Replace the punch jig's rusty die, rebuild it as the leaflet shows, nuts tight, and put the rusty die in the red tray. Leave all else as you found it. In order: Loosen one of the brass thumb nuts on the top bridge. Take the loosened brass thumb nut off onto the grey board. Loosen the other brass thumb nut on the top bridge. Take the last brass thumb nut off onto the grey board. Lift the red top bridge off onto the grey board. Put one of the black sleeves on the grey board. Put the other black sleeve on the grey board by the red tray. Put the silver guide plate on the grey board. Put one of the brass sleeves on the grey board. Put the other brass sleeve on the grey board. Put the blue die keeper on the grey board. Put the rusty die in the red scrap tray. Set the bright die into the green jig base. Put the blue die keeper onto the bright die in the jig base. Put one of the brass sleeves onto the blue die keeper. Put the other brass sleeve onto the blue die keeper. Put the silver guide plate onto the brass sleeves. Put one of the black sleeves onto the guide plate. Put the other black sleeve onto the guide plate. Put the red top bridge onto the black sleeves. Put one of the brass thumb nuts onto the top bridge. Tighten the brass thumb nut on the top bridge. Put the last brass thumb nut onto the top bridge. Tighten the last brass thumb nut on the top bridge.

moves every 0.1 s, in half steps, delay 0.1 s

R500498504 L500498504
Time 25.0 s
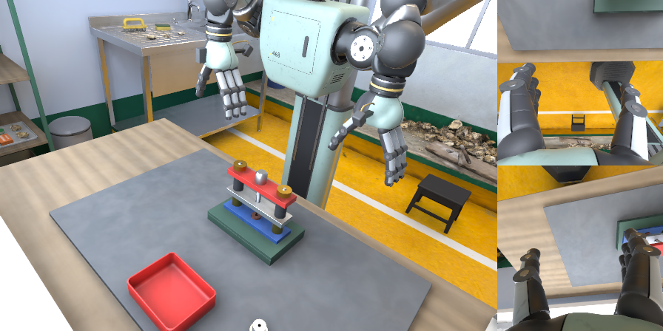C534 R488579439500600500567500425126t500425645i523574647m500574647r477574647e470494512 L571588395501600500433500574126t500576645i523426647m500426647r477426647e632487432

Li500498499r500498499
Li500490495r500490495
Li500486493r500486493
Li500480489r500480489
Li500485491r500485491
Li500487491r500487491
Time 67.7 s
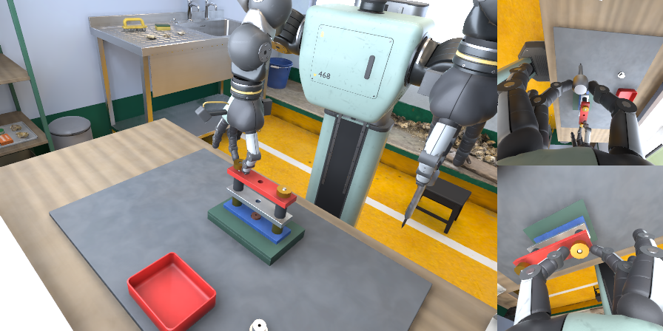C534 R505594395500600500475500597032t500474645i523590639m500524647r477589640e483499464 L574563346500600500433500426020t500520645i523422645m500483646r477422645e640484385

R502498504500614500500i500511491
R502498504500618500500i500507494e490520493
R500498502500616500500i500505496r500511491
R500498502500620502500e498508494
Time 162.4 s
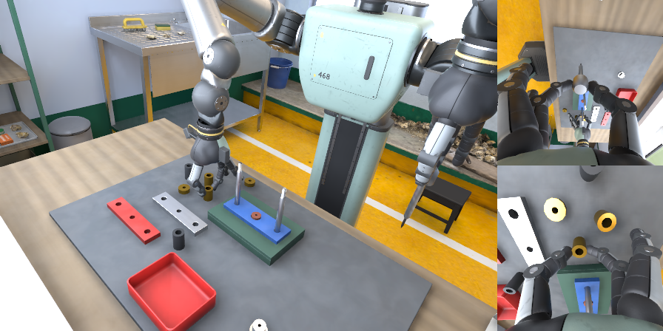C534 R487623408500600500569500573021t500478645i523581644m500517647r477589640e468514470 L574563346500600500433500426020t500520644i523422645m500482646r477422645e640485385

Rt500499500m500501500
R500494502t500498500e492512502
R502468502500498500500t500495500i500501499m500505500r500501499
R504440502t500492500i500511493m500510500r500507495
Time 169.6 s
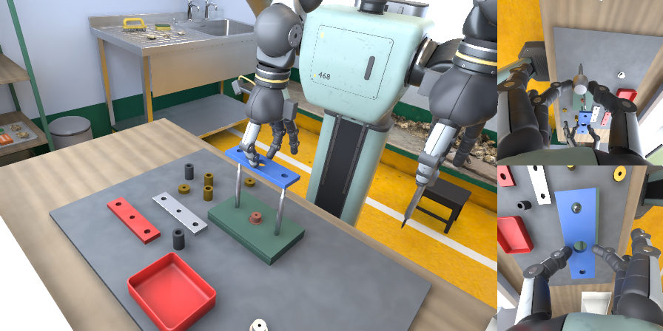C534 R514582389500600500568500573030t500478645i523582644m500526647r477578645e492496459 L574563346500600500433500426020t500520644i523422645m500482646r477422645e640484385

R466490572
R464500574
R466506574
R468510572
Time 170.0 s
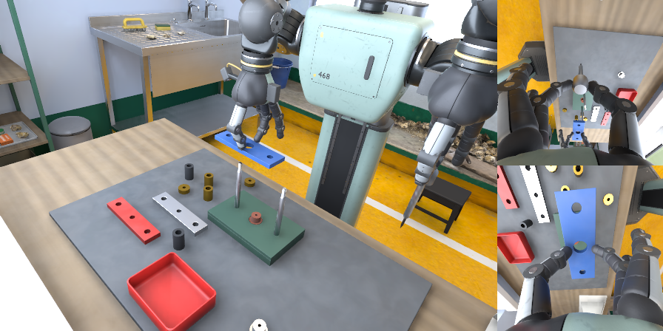C534 R507583403500600499568500573030t500478645i523582644m500526647r477578645e480495472 L574563346500600500433500426020t500520644i523422645m500482646r477422645e640484385

R470514572e459504552
R468518572e463506552
R470522570e463512550
R470526568e463518550
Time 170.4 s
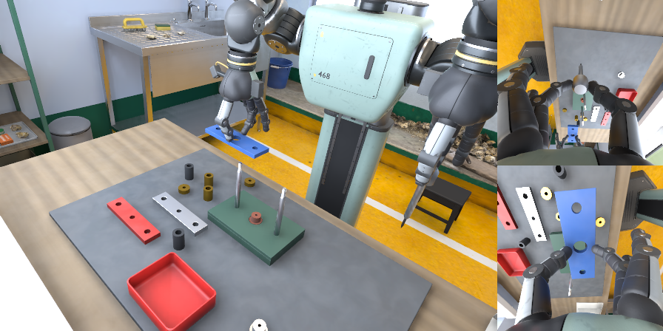C534 R501588418500600500568500573030t500478645i523582644m500526647r477578645e471497484 L574563346500600500433500426020t500520644i523422645m500482646r477422645e640484385

R471528564e466520546
R472534566e468522546
R473538564e470526544
R475542559e472528542
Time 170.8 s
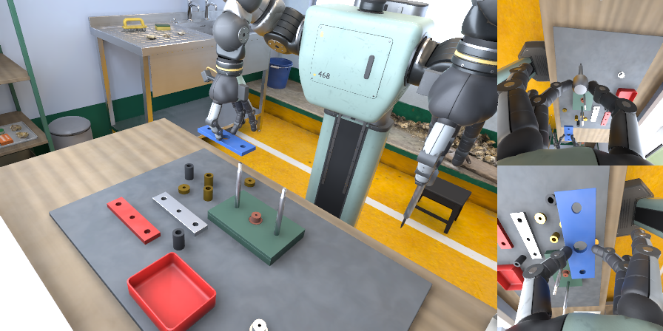C534 R494596431500600500568500573030t500478645i523582644m500526647r477578645e463501495 L574563346500600500433500426020t500520644i523422645m500482646r477422645e640484385

R475546555
R479550549
R482558543
R486562535
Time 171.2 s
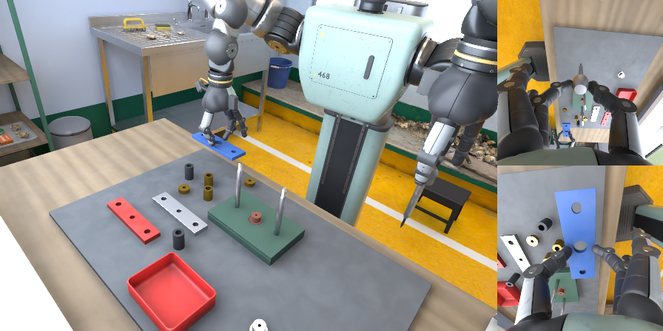C534 R489609442500600500568500573030t500478645i523582644m500526647r477578645e457509503 L574563346500600500433500426020t500520644i523422645m500482646r477422645e640484385

R489566527
R495566518
R498552508
R500534502e489536489
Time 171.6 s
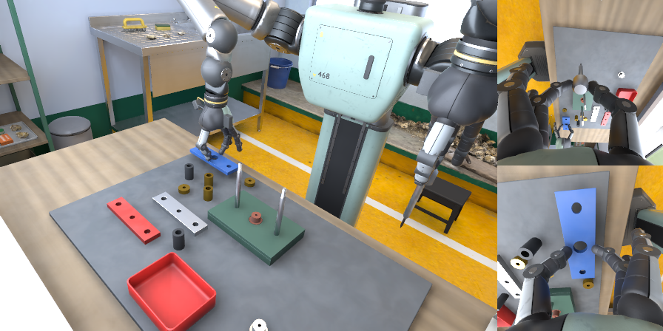C534 R487623445500600500568500573030t500478645i523582644m500526647r477578645e454518502 L574563346500600500433500426020t500520644i523422645m500482646r477422645e640484385

R502516502
hold
hold
hold
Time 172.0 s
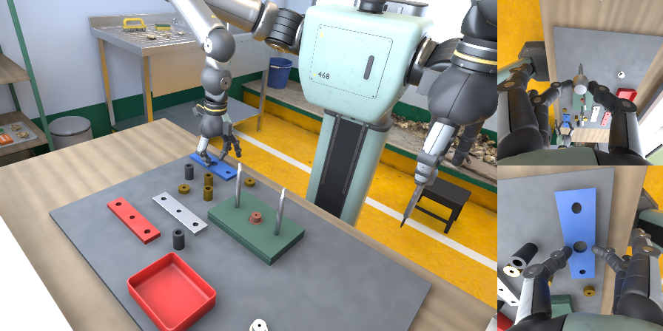C534 R487626445500600500569500573030t500478645i523581644m500526647r477578645e453521502 L574563346500600500433500426020t500520644i523422645m500482646r477422645e640484385

R502500502i500500499m500452471
Rt500523489i500506497m500462481r500507497
Rt500505497i500512492m500484494r500517490
R502494502t500491500i500514491m500502499r500518489
R500472500500502500500t500489500i500509493m500505500r500514490
R494444494498506502500t500489500i500507494m500507500r500512491
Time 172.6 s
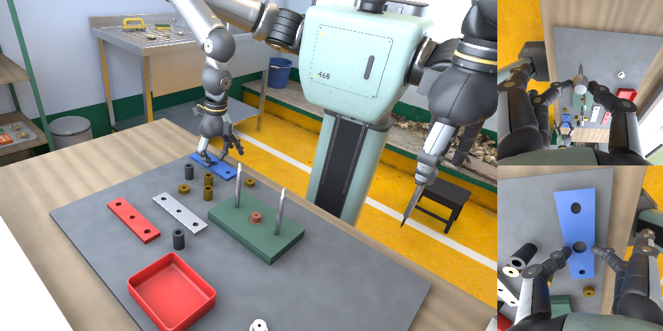C534 R487623445500600500569500572034t500473645i523591638m500526646r477595636e453520502 L574563346500600500433500426020t500520644i523422645m500482646r477422645e640484385

R485422489500512502500t500493500i500507495m500505500
R477404479500518500500t500498500m500502500
R470400472500520500500e521450511
R466402468502520500500i500504497e532432502
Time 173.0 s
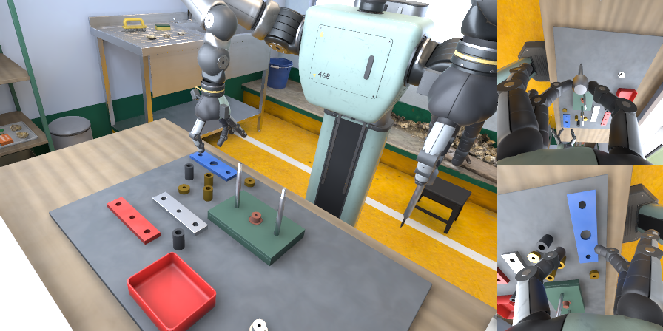C534 R484607442500600499576500565046t500467645i523596635m500531646r477602629e456512507 L574563346500600500433500426020t500520644i523422645m500482646r477422645e640484385

R464404466502518500500i500504497e534436496
R466406466500518500500i500504497e536442492
R468420470500516500500i500504496e535448488
R475438477500512500500i500504496e527462486
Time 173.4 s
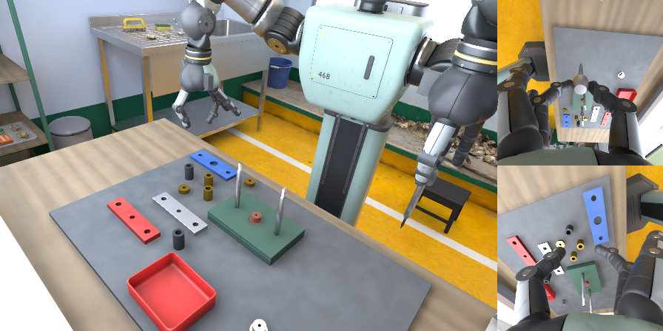C534 R476587434500600500584500554045t500468645i523599632m500531646r477602629e464498506 L574563346500600500433500426020t500520644i523422645m500482646r477422645e640484385

R487468489
R496490498500502502500
hold
hold
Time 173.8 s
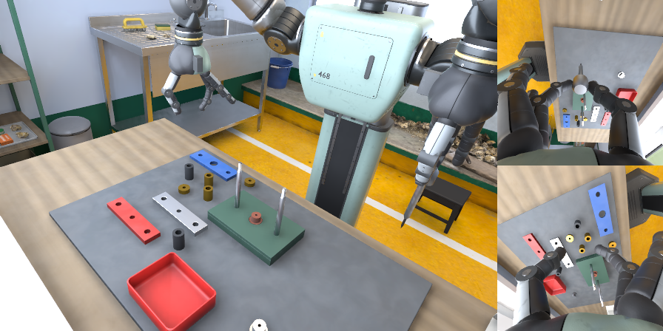C534 R473581432500600500586500551045t500468645i523602629m500531646r477602629e465496505 L574563346500600500433500426020t500520644i523422645m500482646r477422645e640484385

hold
R502498502
hold
R502498500
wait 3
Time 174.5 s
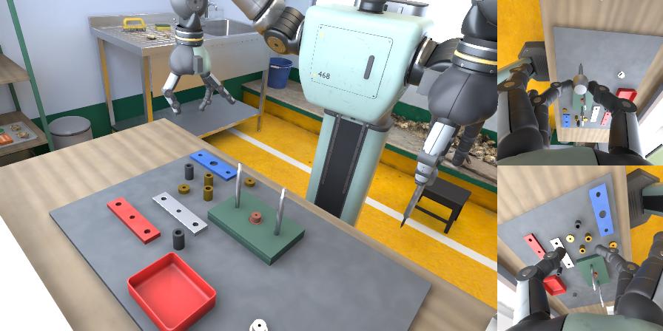C534 R473581432500600500586500551045t500468645i523603629m500531646r477602629e465496505 L574563346500600500433500426020t500520644i523422645m500482646r477422645e640484385

L498498504 B500501501
L492498506500502500500 B500502503
L484498509 B501503505
L477498511500504500500 B501505508
L469498516500506500500 B501507511
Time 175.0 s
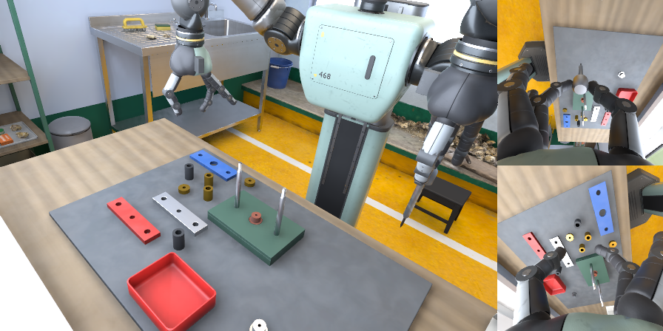C534 R474581430500600500586500552045t500468645i523603629m500531646r477602629e466496502 L573563347500600500433500426020t500520644i523422645m500482646r477422645e639484384

L463498518500506500500 B501509513
L457496522500506502500 B502511516
L451498525500506502500t500488496m500520491 B502512518
L443498525500508500500 B502512520
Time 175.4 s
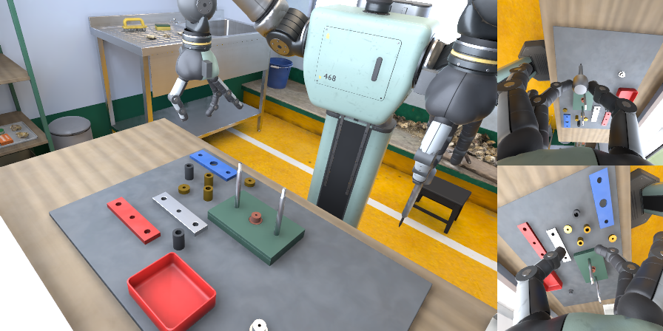C534 R480581422500600500583500555045t500468645i523603629m500531646r477602629e469496493 L573562347500600500432500426020t500520644i523422645m500482646r477422645e641484383

L439498527500510500500 B502513521
L436498532500510502500 B502514522
L434496532500508502500e444496509 B502515522
L436498532500508500500 B502516523
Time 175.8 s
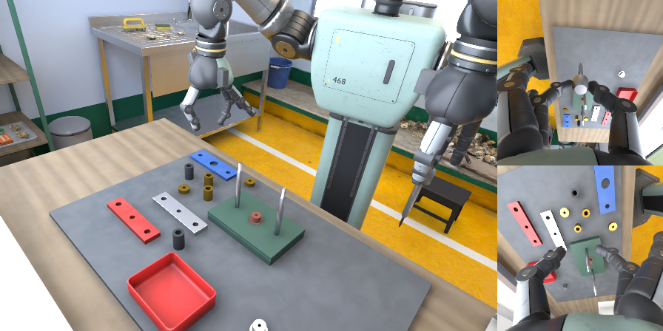C534 R490581409500600500579500561045t500468645i523603629m500531646r477602629e474496481 L572563347500600501432500426020t500521645i523422645m500483646r477422645e641483383

L436498532498510500500 B502515523
L436498532500510502500 B503515523
L438498529500510502500 B503514522
L440498529500508500500 B502514521
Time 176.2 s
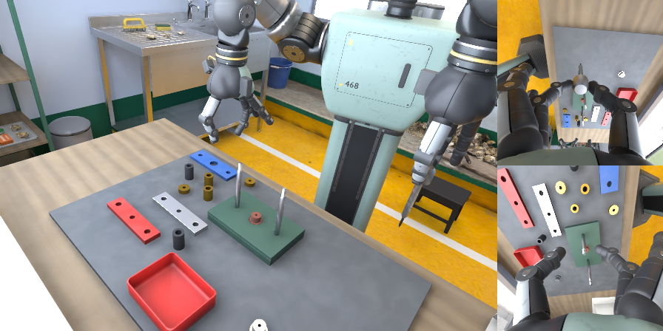C534 R501581397500600500575500567045t500468645i523603629m500531646r477602629e479496468 L573563346500600500432500427020t500521645i523422645m500483646r477422645e641483383

L445498527500508500500 B502513520
L451496527500508500500 B502512518
L455496522500506502500 B501510516
L461498518500506502500 B501509514
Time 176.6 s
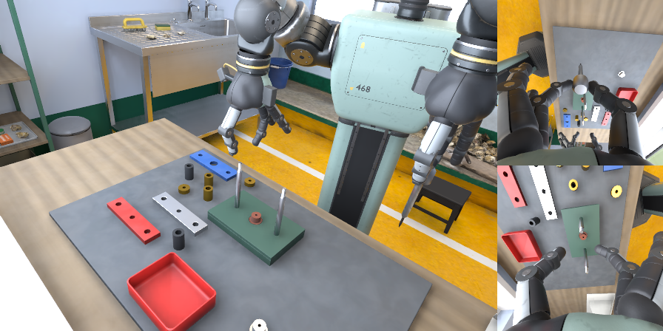C534 R510581389500600500571500571045t500468645i523603629m500531646r477602629e485496458 L573563346500600500432500427020t500521645i523422645m500483646r477422645e641483384

L469498518 B501507511
L477498513498504500500 B501506508
L486498509 B501504506
L494498506
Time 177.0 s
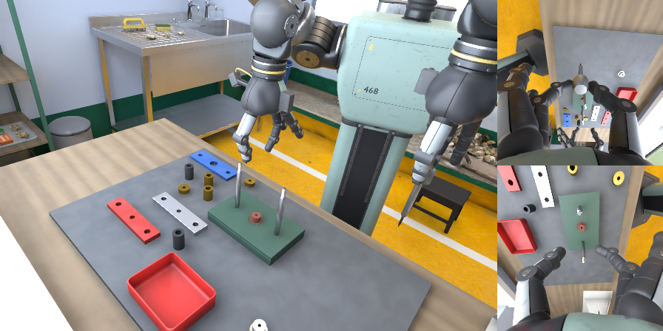C534 R515581385500600500569500573045t500468645i523603629m500531646r477602629e488496453 L573563346500600500432500427020t500521645i523422645m500483646r477422645e642484384

L500498502
hold
hold
hold
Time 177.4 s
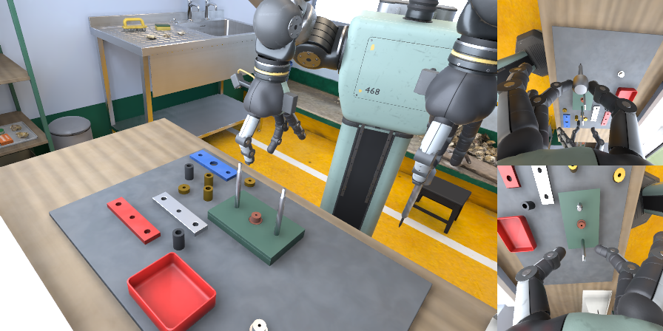C534 R515581385500600500569500573045t500468645i523603629m500531646r477602629e488496453 L573563346500600500432500427020t500521645i523422645m500483646r477422645e642484384

R504498502
hold
hold
R502500502500504500500t500499500m500501500
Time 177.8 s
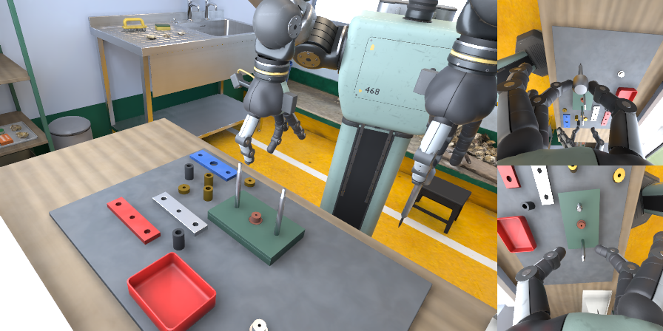C534 R515581385500600500569500573045t500468645i523603629m500531646r477602629e488496453 L573563346500600500432500427020t500521645i523422645m500483646r477422645e642484384

R506516500500530500500
R508530498500558500500
R510536497500568500500
R508532500500562500500
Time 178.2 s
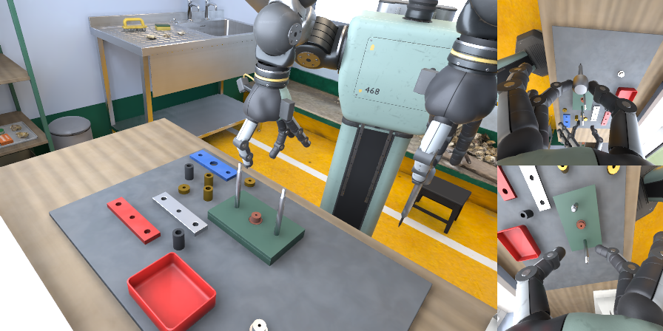C534 R516587384500600500589500545047t500467645i523603629m500531646r477602629e486500450 L573563346500600500432500427020t500521645i523422645m500483646r477422645e642484384

R506520500500538500500
hold
hold
hold
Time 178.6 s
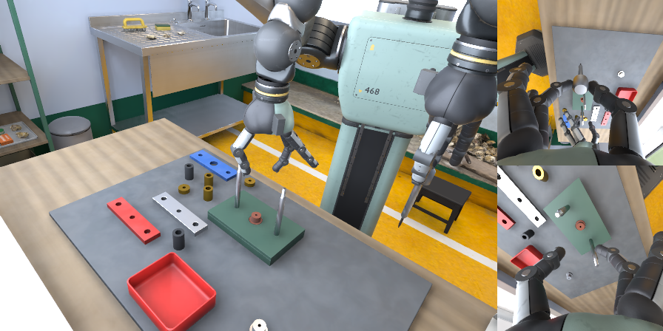C534 R516589384500600500596499529047t500467645i523603629m500531646r477602629e485502449 L573563346500600500432500427020t500521645i523422645m500483646r477422645e642484384

R502522502t500503500m500497500e500504494
R504552502t500505500m500495500
R504578504
R502592504t500505500m500495500
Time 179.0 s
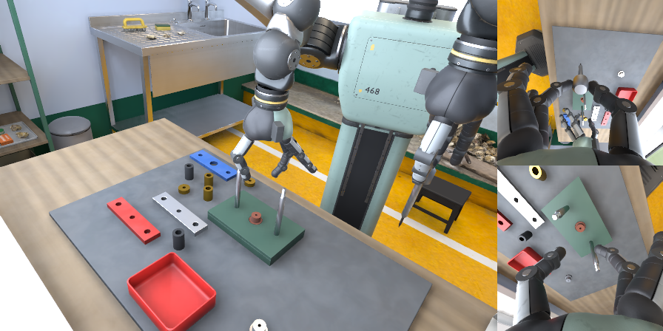C534 R517599384500600501596500530040t500470645i523603629m500528646r477602629e484506447 L573563346500600500432499427020t500521645i523422645m500483646r477422645e642484384

R504594504498500500500t500505500m500495500
R504586504e494540472
R504568504t500504500m500496500e497532476
R504542502t500504500m500496500e493532484
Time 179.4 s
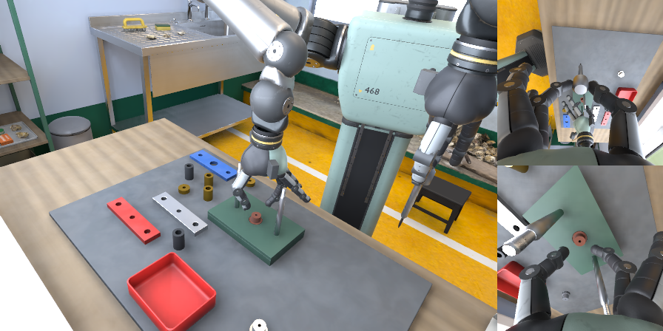C534 R517617384500600500596500529031t500474645i523603629m500523646r477602629e482514441 L573563346500600500432500427020t500521645i523422645m500483646r477422645e642484384

R502520502t500504500m500496500e492530492
Rt500504500m500496500e496518496
Rt500504500m500496500
Rt500504500m500496500
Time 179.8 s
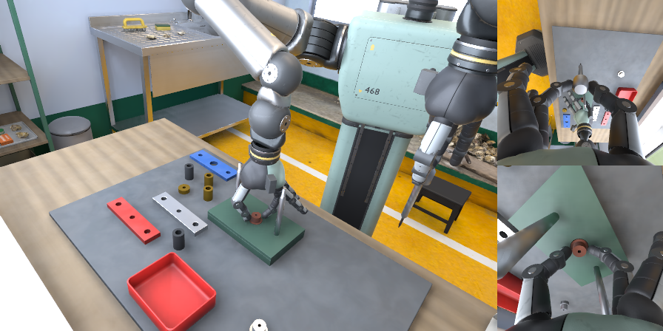C534 R517621384500600500596500529023t500479645i523603629m500519646r477602629e480518441 L573563346500600500432500427020t500521645i523422645m500483646r477422645e642484384

Rt500504500m500496500
Rt500499500m500499500
R504494502t500504499i500499502m500493498
R502474502500502500500t500509497i500496504m500486495r500496503
R502448500500506500500t500513495i500494505m500481492r500493506
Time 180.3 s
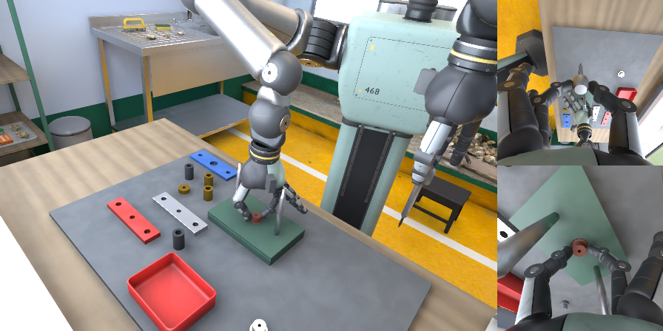C534 R517620385500600500596500529019t500480645i523603629m500516647r477602629e480517442 L573563346500600500432500427020t500521645i523422645m500483646r477422645e642484384

R498418496500514502500t500513495i500493506
R496398492500520502500t500514495i500491507m500481492r500494505
R489392481500522500500i500494504r500494505e523444513
R480398467500522500500i500495503r500493505e536436504
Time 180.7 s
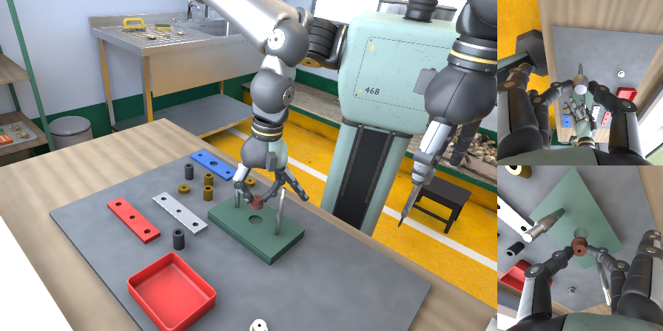C534 R515599382500600500599500516016t500482644i523592638m500515646r477594636e482508446 L573563346500600500432500427020t500521645i523422645m500483646r477422645e642484384

R467418452500522500500i500497502e539450488
R459438438502522500500t500512496i500495503e547458471
R450468427502522502500i500494503r500497502e547478451
R443494417500522502500e543504436
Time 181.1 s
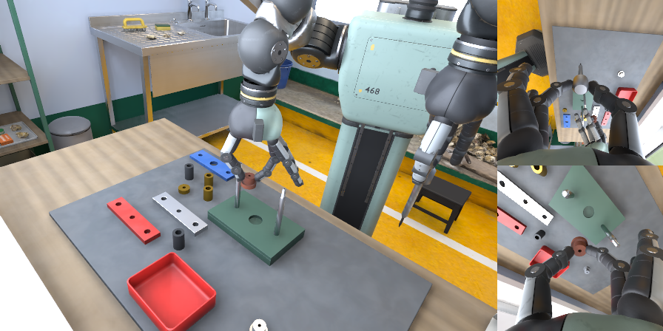C534 R507586371501600500600499502016t500482645i523588641m500515646r477590640e492499441 L573563346500600500432499427020t500521645i523422645m500483646r477422645e642484384

R441520415500522500500i500496502e536526426
R441536417498522502500i500495502e534542420
R446550423498522502500e530560420
R450560427498524502500e536572418
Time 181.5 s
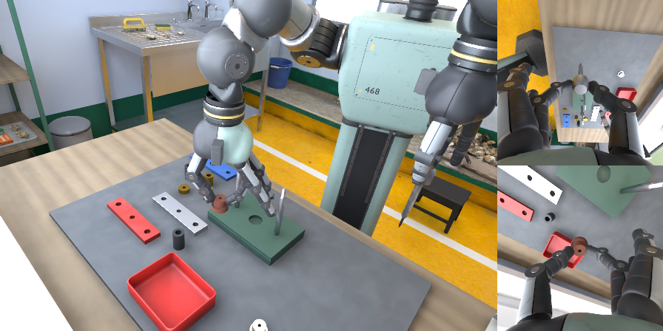C534 R494591353500600500599500485016t500482645i523581644m500515646r477587641e499507425 L573563346500600500432499427020t500521645i523422645m500483646r477422645e642484384

R452570435498522502500i500497501e542578418
R459576440498522502500e546586423
R472568459498518500500e537576442
R485552479498512500500
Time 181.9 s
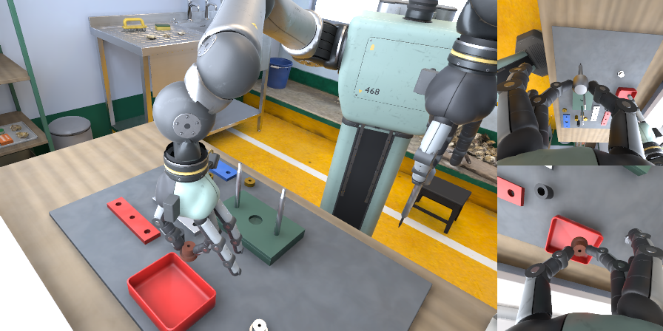C534 R484606339500600500595500469016t500482645i523578645m500515646r477587641e507523410 L573563346500600500432499427020t500521645i523422645m500483646r477422645e642484384

R494528494498506502500
hold
hold
hold
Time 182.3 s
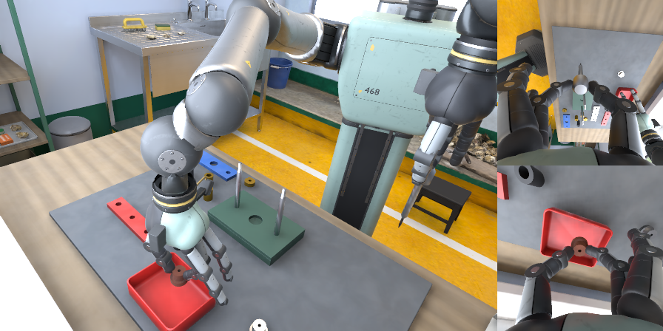C534 R483611337500600500594500466016t500482645i523577645m500515646r477587641e507526409 L573562346500600500432499427020t500521645i523422645m500483646r477422645e642484384

R498516504
R496534504
R498546504
R502546504e503544488
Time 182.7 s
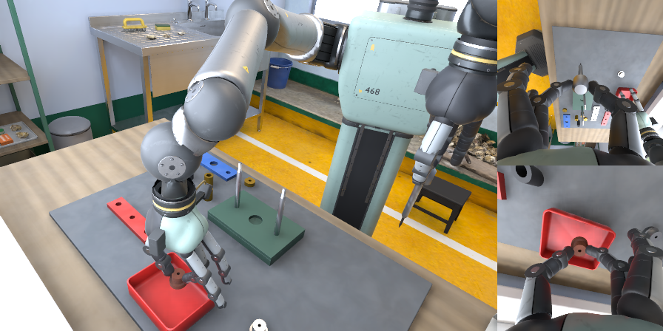C534 R482617337500600500594500466016t500482645i523577645m500515646r477587641e506530409 L573563346500600500432500427020t500521645i523422645m500483646r477422645e642484384

R502538506
R502524504
R502510504
hold
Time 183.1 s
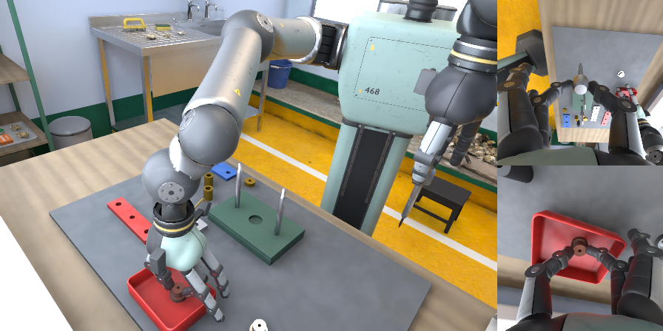C534 R481624337500600500594500466016t500482645i523577645m500515646r477587641e506535408 L573563346500600500432500427020t500521645i523422645m500483646r477422645e642483384

hold
hold
Rt500510497m500486495
R504502504500502500500t500503499m500495499
Rt500499500m500501500
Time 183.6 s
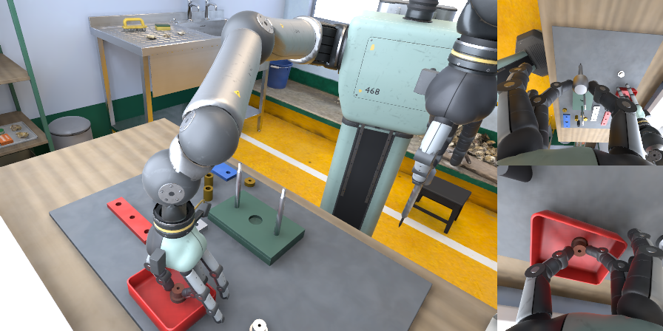C534 R482624337500600500594500465017t500481645i523577645m500516646r477587641e505535408 L573563346500600500432500427020t500521645i523422645m500483646r477422645e642484384

R502498504
R502480504t500499500m500501500
R504460504500498500500
R512456501500488500500t500497500i500502499m500503500r500501499
